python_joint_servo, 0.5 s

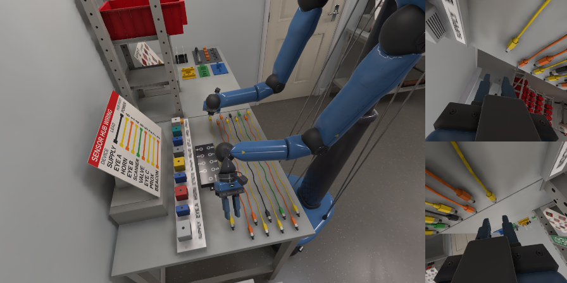R joints -4 10 80 -44 -94 -69, 493 -344 83, -1 -70 -72, 95 -23 21, 28. L joints -7 13 80 -46 -94 -72, 523 322 107, 5 72 -70, -97 -14 -22, 28. Torso joints 817. Base. Camera 598 640 814, -7 -70 -71, -98 17 -7
right.servo_j([-0.065, 0.173, 1.400, -0.770, -1.632, -1.206])
right.gripper.move(0.028)
left.servo_j([-0.124, 0.220, 1.399, -0.801, -1.642, -1.259])
left.gripper.move(0.028)
torso.move(0.817)
base.move(0.000, 0.000, 0.000)

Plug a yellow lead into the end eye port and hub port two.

right.servo_j([-0.115, 0.211, 1.180, -0.931, -1.540, -1.321])
left.servo_j([-0.206, 0.229, 1.160, -0.939, -1.530, -1.329])
